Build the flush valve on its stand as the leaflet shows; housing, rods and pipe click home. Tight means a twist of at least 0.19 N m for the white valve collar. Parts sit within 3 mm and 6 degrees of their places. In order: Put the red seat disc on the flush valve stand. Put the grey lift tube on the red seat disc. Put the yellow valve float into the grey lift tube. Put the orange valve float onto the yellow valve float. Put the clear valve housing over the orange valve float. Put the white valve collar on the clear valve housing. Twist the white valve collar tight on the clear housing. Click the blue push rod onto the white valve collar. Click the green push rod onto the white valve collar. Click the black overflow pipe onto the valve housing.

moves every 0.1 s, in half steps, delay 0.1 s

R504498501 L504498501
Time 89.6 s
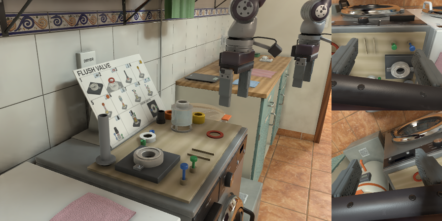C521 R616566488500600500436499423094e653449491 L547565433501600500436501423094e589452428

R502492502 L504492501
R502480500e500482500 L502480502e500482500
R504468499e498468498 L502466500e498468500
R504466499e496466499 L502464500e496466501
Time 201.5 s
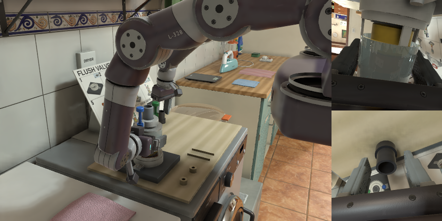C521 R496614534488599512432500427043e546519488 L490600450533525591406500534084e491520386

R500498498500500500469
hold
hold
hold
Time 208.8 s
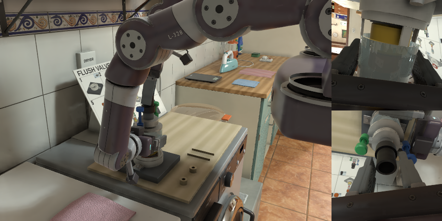C521 R487569447483599502490500401042e544461441 L490600450533525591406500534084e491520387

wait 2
R502476500
R506454504
R524452514500504500500
R548466528500508500540
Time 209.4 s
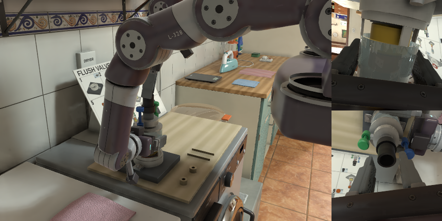C521 R489562448483598502489500401042e548456441 L490600450533525591406500534084e491520387

R572484540500512500540
R586500548500516500534
R590508550500518500500
R584508546500518498500
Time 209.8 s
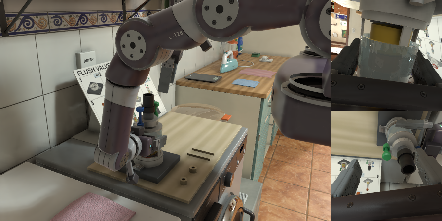C521 R505561457482598504479500402094e557450446 L490600450533525591406500534084e491520387

R566504536500516498500
R544502524500512498500
R524502512
hold
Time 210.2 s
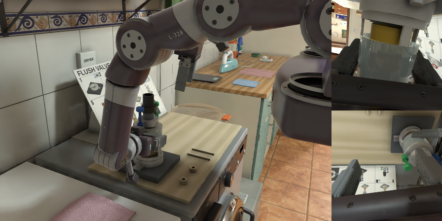C521 R514562463483598505470500404094e562448448 L490600450533525591406500534084e491520386

hold
hold
hold
L502498500
L502494500
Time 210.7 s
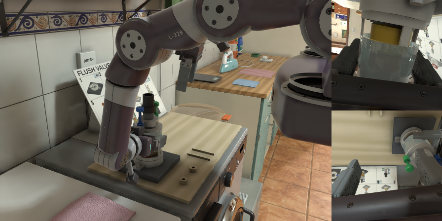C521 R515562463483598505470500404094e562448448 L490600450533525591406500534084e491520387

L502494500500500500500
hold
hold
L502496500
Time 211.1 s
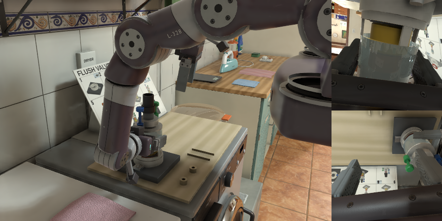C521 R514562463484599505470500404094e562448448 L490600450533526591406500534084e491520387

hold
L502498500
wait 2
L502498500500500500510
hold
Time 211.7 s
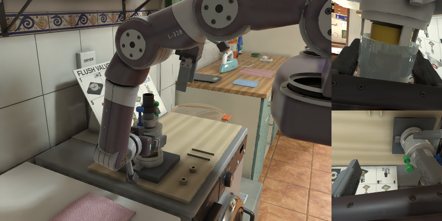C521 R514562463484599505470500404094e562448448 L490600450533525591406500534094e491520387

hold
hold
L498498488
L490498466500498500500
L482498446500496500500
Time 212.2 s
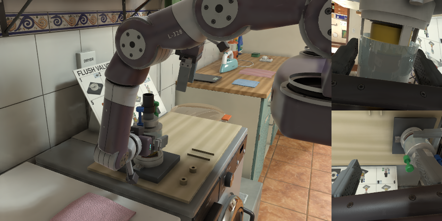C521 R514562463484599505470500404094e562448448 L489600448533526591406500534094e490520384

L478498436500496500500
L482490434500496500500
L488478432
L500460434
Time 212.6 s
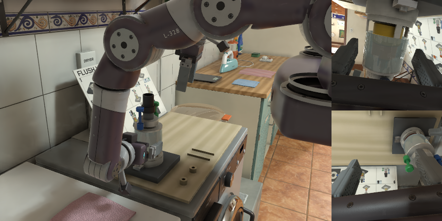C521 R514562463484599505470500404094e562448448 L485599435530526592405500531094e486517374

L512440440500504500500
L518436450500508500500
L516448464
L512468480
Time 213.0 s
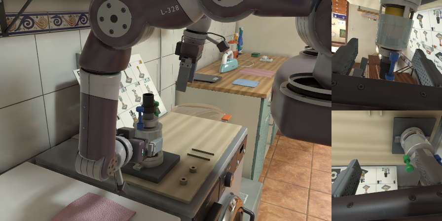C521 R514562463484599505470500404094e562448448 L487588423532526591406500533094e484505366

L508484492
L504494498500502500500
hold
hold
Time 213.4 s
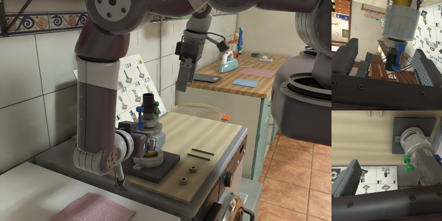C521 R514562463484599505470500404094e562448448 L488585421533526591406500534094e484503366

hold
hold
hold
hold
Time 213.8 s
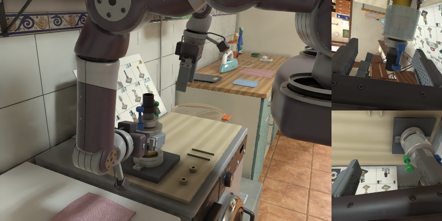C521 R514562463484599505471500404094e562448448 L488585421533526591406500534094e484503366

hold
hold
hold
hold
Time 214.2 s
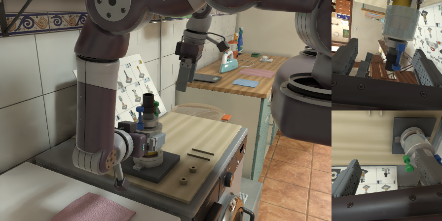C521 R514562463484599505470500404094e562448448 L488585421533526591406500534094e484503366

done
